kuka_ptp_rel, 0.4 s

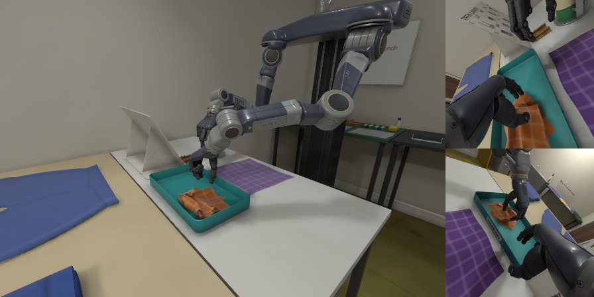R joints 48 13 -52 100 30 -71 -28, 487 -145 133, 8 5 -100, 83 55 9, 59, tips 15 10 124, 23 84 125, 6 84 125, -10 40 66, -22 39 59. L joints 8 52 -55 41 72 -57 -59, 593 7 73, 1 0 -100, -30 95 0, 41, tips 15 -19 125, 23 -75 126, 6 -74 125, -10 -40 66, -21 -39 60. Torso joints 671. Base. Camera 901 588 399, -52 -79 -32, -84 55 0

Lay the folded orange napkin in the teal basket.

R: GRIP(58.6)
L: PTP_REL {A1 -1.13, A2 0.29, A3 0.73, A4 -2.70, A5 1.56, A6 -0.38, A7 -3.97}
L: GRIP(25.9)
L: SET_thumb({thumb_x 1.3, thumb_y -13.5, thumb_z -2.0})
L: SET_index({index_x -0.1, index_y 7.7, index_z -0.3})
L: SET_middle({middle_x -0.1, middle_y 6.5, middle_z -1.2})
L: SET_ring({ring_x 0.0, ring_y 0.6, ring_z -1.6})
L: SET_little({little_x -0.2, little_y 0.0, little_z -1.1})
